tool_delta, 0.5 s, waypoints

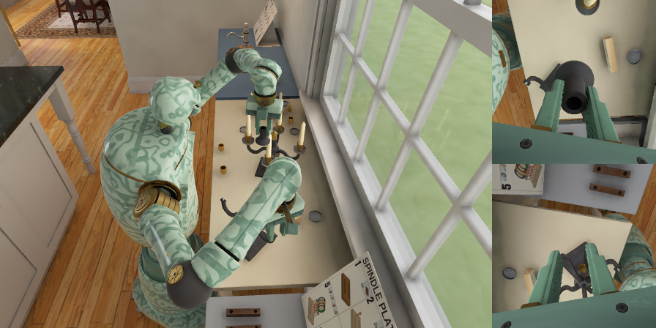R 81 685 481, 0 100 0, -91 0 -42, 28. L 60 638 857, 0 100 1, 97 0 -25, 25. Base. Camera 1023, 0 68 74, 100 0 0

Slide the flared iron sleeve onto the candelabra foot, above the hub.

R500500500500500500500 L385500542500499519490 B500500500
